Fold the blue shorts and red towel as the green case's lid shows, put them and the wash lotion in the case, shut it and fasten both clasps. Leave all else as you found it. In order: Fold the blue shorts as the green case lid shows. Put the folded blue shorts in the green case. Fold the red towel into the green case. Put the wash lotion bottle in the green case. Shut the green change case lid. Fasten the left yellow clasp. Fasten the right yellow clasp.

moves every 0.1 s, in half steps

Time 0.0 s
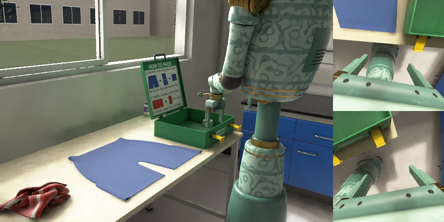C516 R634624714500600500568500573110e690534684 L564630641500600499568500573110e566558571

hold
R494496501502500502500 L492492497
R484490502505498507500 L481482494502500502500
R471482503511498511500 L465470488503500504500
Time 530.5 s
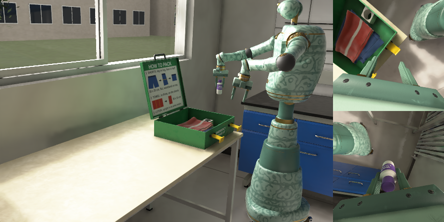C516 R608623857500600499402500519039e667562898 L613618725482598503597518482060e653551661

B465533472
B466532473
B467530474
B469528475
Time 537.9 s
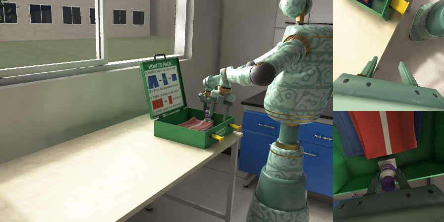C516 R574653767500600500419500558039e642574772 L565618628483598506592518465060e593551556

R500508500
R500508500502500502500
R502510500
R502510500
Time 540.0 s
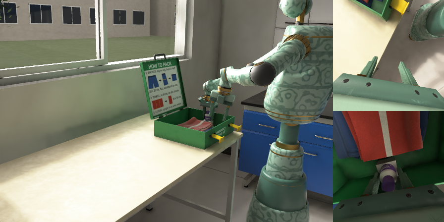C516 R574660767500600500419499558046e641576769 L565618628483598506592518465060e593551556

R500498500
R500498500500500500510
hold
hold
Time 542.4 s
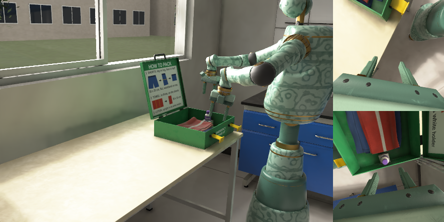C516 R572619768493600505419491558056e646561784 L565618628483598506592518465060e593551556

hold
R500498500
hold
R500496502
R499482510502500502500
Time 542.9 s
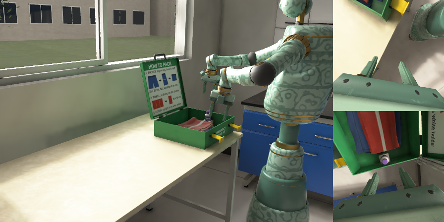C516 R572618768493600505419492558056e646561784 L565618628483598506592518465060e593551556

R498460520503502506496
R496436532507502509500
R493418541509502511497
R492410545509502511500
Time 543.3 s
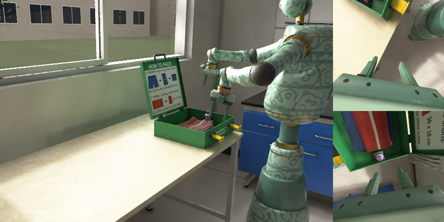C516 R571605774487599510421484559049e648555788 L565618628483598506592518465060e593551556

R492410545509502511497
R490410545509502511500
R490408545509502511500
R492408545509504511500
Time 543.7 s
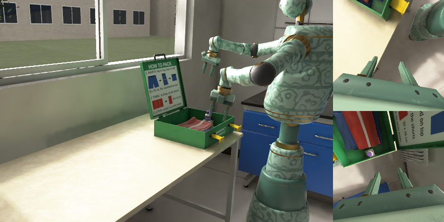C516 R569586784479596516424474559046e650546792 L565618628483598506592518465060e593551556

R492410547509504511495
R492410545509502511500
R492408545511502511497
R492408545511502511500
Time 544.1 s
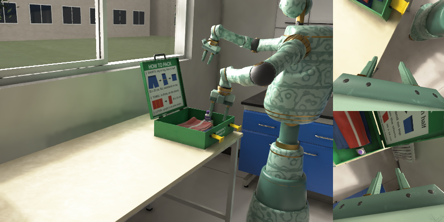C516 R567566794471593523427463558038e651538794 L565618628483598506592518465060e593551556

R490408545509502511497
R490408545509504511500
R493412543509504511500
R496428536509502511500
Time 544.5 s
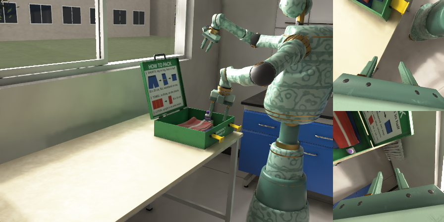C516 R565547804465589529432454557035e650530794 L565618628483598506592518465060e593551556

R497448526507502509500
R498472514
R499490506
hold
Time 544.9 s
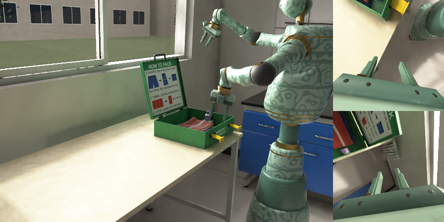C516 R565540807462587532434450556035e649527794 L565618628483598506592518465060e593551556

hold
hold
B502503501
B506508502
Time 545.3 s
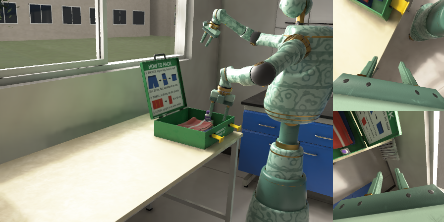C516 R564540807461587532434450556035e649527794 L564618628483598506592518465060e593551556

B511513503
B515518505
B518522507
B521526507
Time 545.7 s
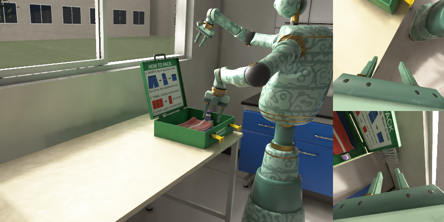C516 R552540799461587531433450555035e639527789 L555618621483598506593518467060e586551550

R500498498 B524530508
B526533509
B527534509
B528535509
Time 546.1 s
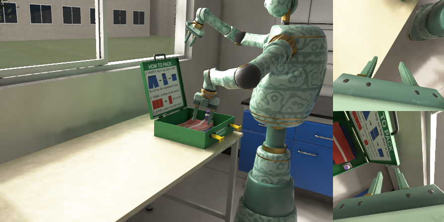C516 R533540787460587530432450553035e621527779 L541618608483598506593518469060e574551539

B528535510
B527534510
B526532509
B523529508
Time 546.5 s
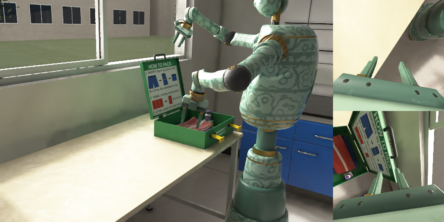C516 R514540773459587529430450552035e602527768 L527618595483598505594518472060e562551527

B520525507
B517521505
B513516504
B509511503
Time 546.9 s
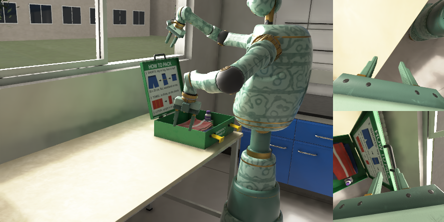C516 R504540766459587529430450550035e590527761 L519618587483598505595518473060e554551519

hold
hold
hold
hold
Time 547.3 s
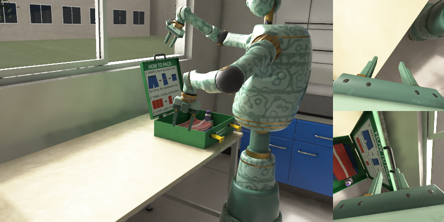C516 R503540766459587529430450551035e589527760 L519618587483598505595518473060e553551518

hold
R494504501500500500497
R491510507
R484518512
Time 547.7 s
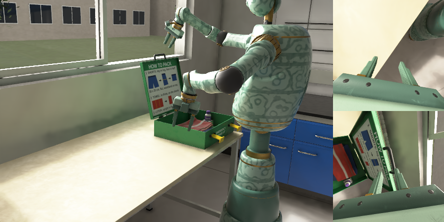C516 R502541766459587529430450551032e588528759 L519618587483598505595518473060e553551518

R480522514
R476526515
R476526515502500500496
R476524515
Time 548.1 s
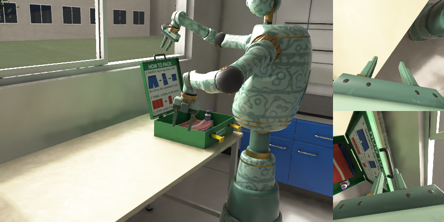C516 R496547770459587529429450550028e585530757 L519618587483598505595518473060e553551518

R478524515
R480528514
R483528510500500500496
R487524508
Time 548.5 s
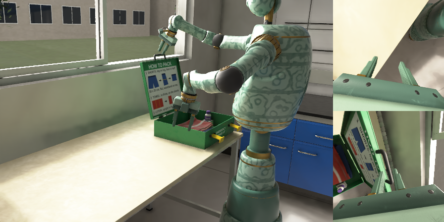C516 R492553772460587529429450550024e582532755 L519618587483598505595518473060e553551518

R493518505
R498508504
hold
hold
hold
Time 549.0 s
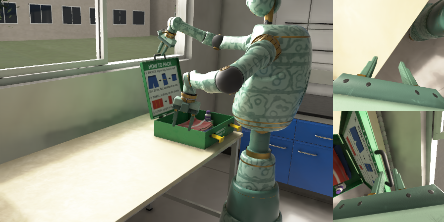C516 R491555773459587529429450550024e582533754 L519618587483598505595518473060e553551518

R500504502500502500497
R498510504500502500494
R496512503
R497512506500500502495
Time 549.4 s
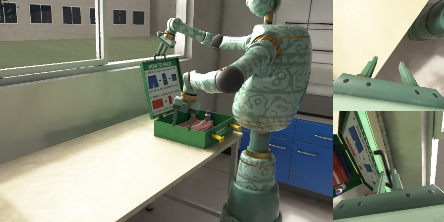C516 R491556774460587529430450551018e581534754 L519618587483598505595518473060e553551518

R497510506
R498508504
R498506502
hold
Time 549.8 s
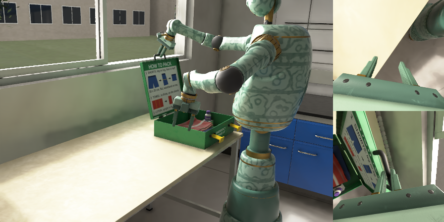C516 R490559775459586529430450551013e581535754 L519618587483598505595518473060e553551518

hold
hold
R504498497
R509496493502500500500
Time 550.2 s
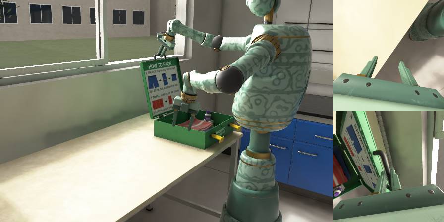C516 R490559774459586529430450551014e581535754 L519618587483598505595518473060e553551518

R516494488
R522492485502500502500
R524490483502500502500
R522492483502500502500
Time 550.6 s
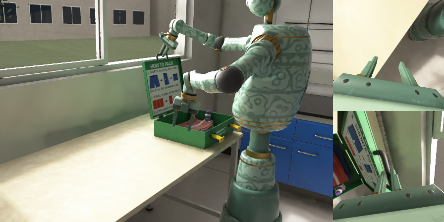C516 R494557772458585531431447550013e585536757 L519618587483598505595518473060e553551518

R522492485502500502500
R522494485
R522494483502500502500
R522494483
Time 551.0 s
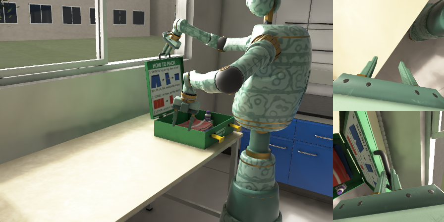C516 R498556769456584532432445549014e589537760 L519618587483598505595518473060e553551518

R522496483502500502500
R522496483
R522496483502498502500
R522498485
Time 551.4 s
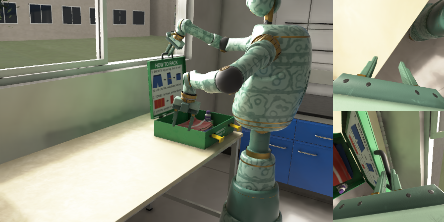C516 R503555765454582534433443547014e593537762 L519618587483598505595518473060e553551518

R518498486
R513498490500500500500
hold
hold
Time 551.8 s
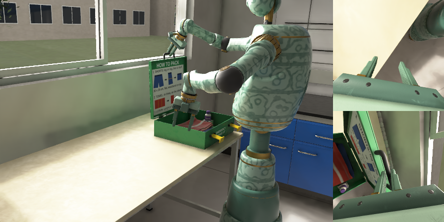C516 R505555764453582534433442547014e596537763 L519618587483598505595518473060e553551518

hold
R507500495500500500500
R513500490502500502500
R522500483501500504500
R527500479501500504500
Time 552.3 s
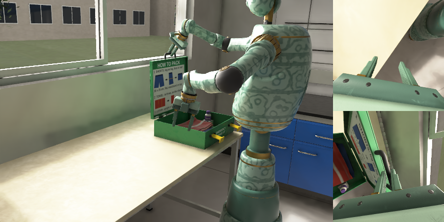C516 R507554762452580535435441547014e598537765 L519618587483598505595518473060e553551518

R529500477501500504500
R529502477503500504500
R529502477503500504500
R529502477503500504500
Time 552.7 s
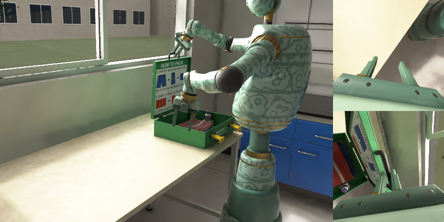C516 R513554758449577537437437545014e603537767 L519618587483598505595518473060e553551518

R529504479503500504500
R527504479501500504500
R527504479501500504500
R529504477503500504500
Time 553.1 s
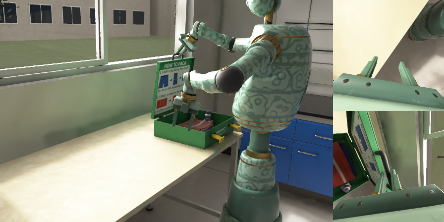C516 R519555753446574539440433544014e607537768 L519618587483598505595518473060e553551518

R529506477503500504500
R529506479501500504500
R529506479501500504500
R527506479503500504500
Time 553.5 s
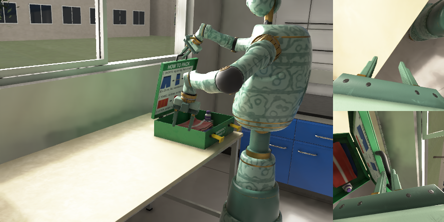C516 R525555749443571541443429542014e611537770 L519618587483598505595518473060e553551518

R527508479503500504500
R526508481503500504500
R522506485
R516506488502500502500
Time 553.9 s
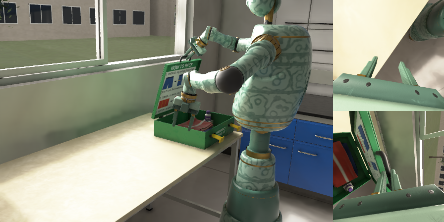C516 R531557745440568543445426540013e614538770 L519618587483598505595518473060e553551518

R509504493
hold
R500500500
hold
hold
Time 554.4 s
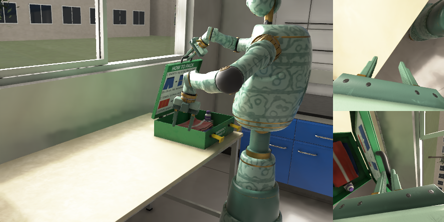C516 R532557744440567544446426539013e615538770 L519618587483598505595518473060e553551518

R496500500
R494500497 B499499499
R491498495500498500500 B497499497
R489498495 B496498496
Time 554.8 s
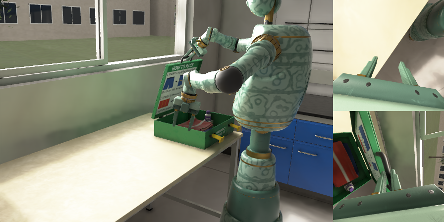C516 R531557744440567543445426539013e614538770 L519618588483598505595518473060e553551518

R485498492 B495498496
R479498491500498500500 B494497495
R473498489500496500500 B493496494
R471500486 B492496493
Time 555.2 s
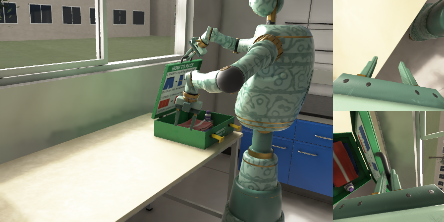C516 R531557744440567543445426539013e614539769 L521618590483598505594518471060e554551520

R471500486500498502500 B491496492
R468498484500496502500 B490495491
R462498483500494500500 B489495490
R460500483 B488495490
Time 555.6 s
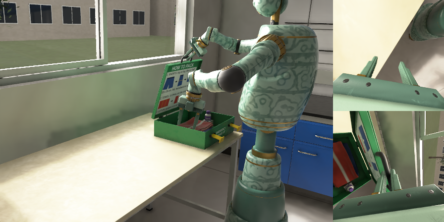C516 R531557744440567543445426539013e616540768 L525618594483598506593518469060e556551523

R458500481500496500500 B488494489
R456498479500496502500 B487494488
R452498480500494502500 B486494488
R452498478500494500500 B486493488
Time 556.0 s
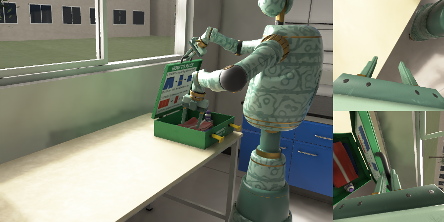C516 R531557744440567543445426539013e617542765 L530618598483598506592518465060e558551526

R451498476500494500500 B486493487
R448500478500494502500 B485493486
R447500475500494502500 B485492486
R447498475500494500500 B485492486
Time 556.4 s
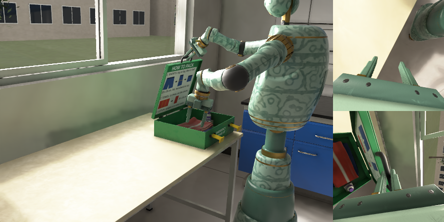C516 R531557745440567543445426539013e620543762 L535618602484598507591518462060e561551530

R447498475500494500500 B484493486
R447498475500494502500 B484493486
R447498473500494502500 B484492487
R447498475 B484492487
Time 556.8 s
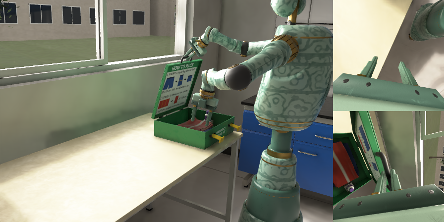C516 R531557744440568543445426540013e623543757 L542618608484598508589518458060e564551534

R448498478502494502500 B485493486
R449498476500494502500 B485493486
R449500476500494500500 B485493487
R450498478500494500500 B486493488
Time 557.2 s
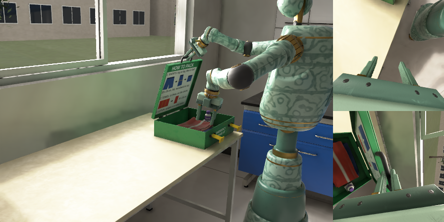C516 R531557744441568543445426540013e626542751 L548618612484598508587518454060e567551537

R454498478500494502500 B487494488
R454498480500496502500 B487494488
R456498481500496502500 B487494489
R460498481500496502500 B488494490
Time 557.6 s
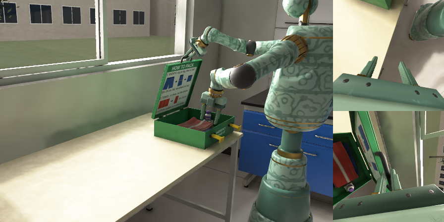C516 R531557745440568543446426540013e630540745 L553618616484598509586518452060e570551540

R464498483500496502500 B489495490
R465500486500496500500 B490495491
R467500486502496500500 B491496492
R471498486 B492496493
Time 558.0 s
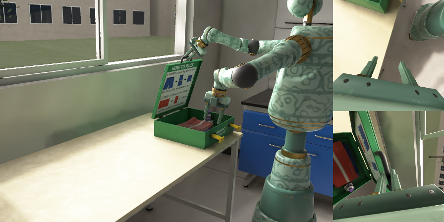C516 R531558745440567544445426539013e632539740 L557618618485598509584518449060e572551542

R475498487500498502500 B493496493
R481498490 B494497494
R485498494500498500500 B495498495
R487500494 B496498497
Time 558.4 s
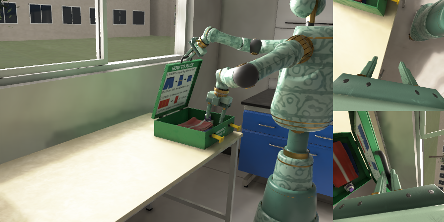C516 R532557745440567544446426540013e633537736 L559618620485598509584518448060e573551544

R491500495500498500500 B497498498
R494498497
hold
hold
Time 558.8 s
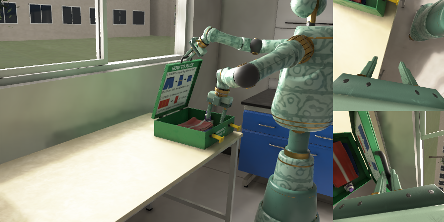C516 R531557745440567543446426540013e634537735 L560618620485598509583518448060e574551544

R500500498
R509502493
R518506488
R528512481
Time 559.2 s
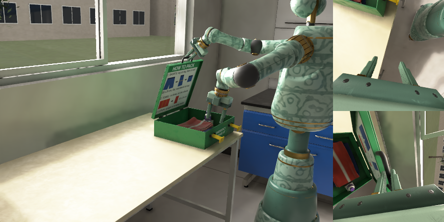C516 R534558743440567544446426539013e635538736 L560618620485598509583518448060e574551544

R537516474500498500500
R540518471
R540520473
R538522472
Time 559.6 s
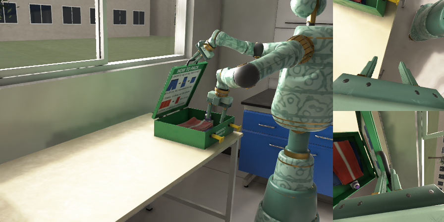C516 R542561737439567543446425539013e639543741 L560618620485598509583518448060e574551544

R538524472
R538524472498500498500
R538526472
R537526474
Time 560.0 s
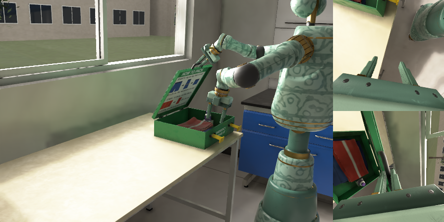C516 R550566732439567543445426539013e643548744 L560618620485598509583518448060e574551544

R535528474
R535528476
R535530476
R533530476
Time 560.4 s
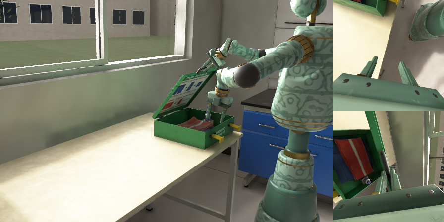C516 R557572726440567543445426539013e646553745 L560618620485598509583518448060e574551544

R533530476498500498500
R533530478
R531532478
R531534478e510516501
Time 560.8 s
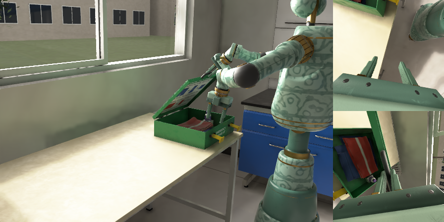C516 R564579721440568543445426540013e649557746 L560618620485598509583518448060e574551544

R531536478
R529534479
R529536479
R529536479500500498500
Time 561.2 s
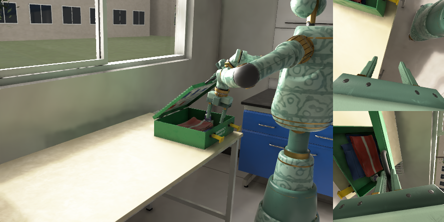C516 R570587717440568543445427540013e652562746 L560618620485598509583518448060e574551544

R528538481
R526538481
R526540481
R524540483
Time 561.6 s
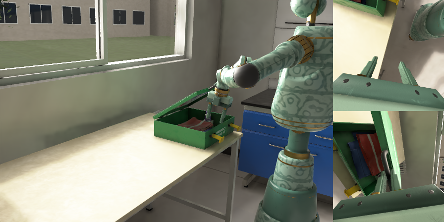C516 R575594714440568543444427540013e655567745 L560618620485598509583518448060e574551544

R522542483
R522542485
R522542485498500498500
R522542487
